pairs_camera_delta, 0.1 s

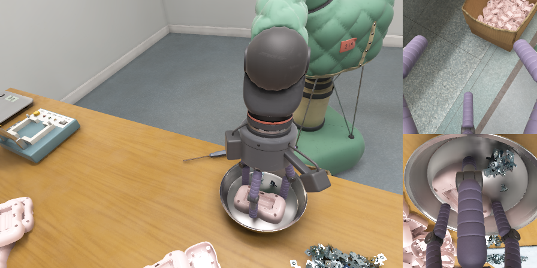R 107 110 438, 5 84 54, 48 -50 72, 68. L 732 -184 509, -64 72 28, -47 -65 60, 102. Camera 1171, -14 -72 -68

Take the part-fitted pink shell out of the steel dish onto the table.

R: position x=-1 y=-5 z=-3 rotation rx=+0.1 ry=+0.0 rz=+0.0 grip=-4 | L: position x=+0 y=+0 z=+0 rotation rx=-0.1 ry=+0.0 rz=+0.0
